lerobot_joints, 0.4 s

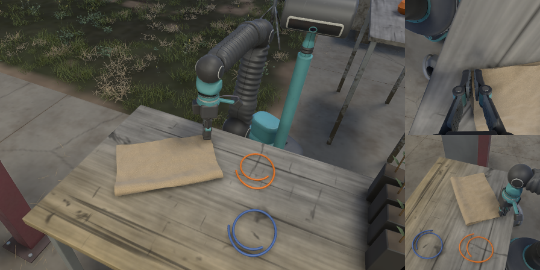R joints -20 -19 110 2 86 53, 338 112 17, 4 6 -100, 54 84 7, 5. Torso joints 155. Camera 823 641 662, -49 -56 -67, -77 64 3
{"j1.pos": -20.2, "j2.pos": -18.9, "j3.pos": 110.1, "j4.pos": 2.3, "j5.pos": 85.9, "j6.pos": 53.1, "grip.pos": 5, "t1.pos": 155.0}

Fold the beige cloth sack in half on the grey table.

{"j1.pos": -20.4, "j2.pos": -18.8, "j3.pos": 109.2, "j4.pos": 1.9, "j5.pos": 87.0, "j6.pos": 53.3, "grip.pos": 14, "t1.pos": 154.9}
